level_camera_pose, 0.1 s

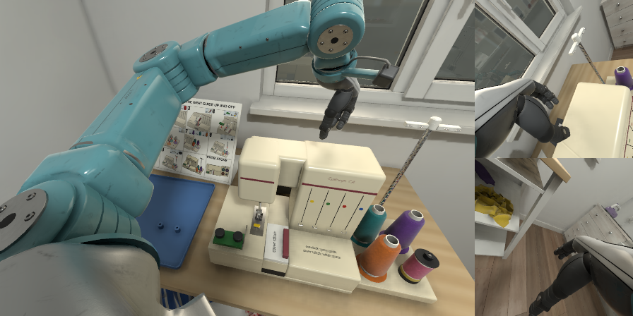R 426 662 -212, 0 100 0, 79 0 62, 96, tips 15 -12 123, 21 106 124, 4 106 125. L 205 211 392, -3 100 3, -69 0 -72, 50, tips 15 -15 124, 24 -79 125, 6 -79 126. Base. Head 52 37. Camera 1340, 0 60 80, 100 0 0
R607665197500600500579500562096t500500500i500500500m500500500 L551553348497600503431500428050t500500500i500500500m500500500 B500500500 E500500

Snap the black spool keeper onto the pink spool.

R607666197 L543553360498600503429501430050
